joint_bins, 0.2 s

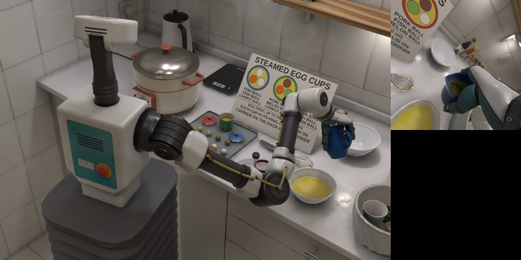R joints 25 49 99 22 -92 22, 477 -553 184, -9 -21 -97, 89 -46 2, 64, tips 18 5 126, 22 82 126, 4 85 126, -13 79 122, -27 88 110. Torso joints 407. Base. Camera -969 -711 1236, 73 34 -59, 42 -91 0

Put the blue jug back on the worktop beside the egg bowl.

119 142 122 154 147 135 129 128 128 128 128 128 128 128 128 128 128 128 128 128 128 128 128 128 128 128
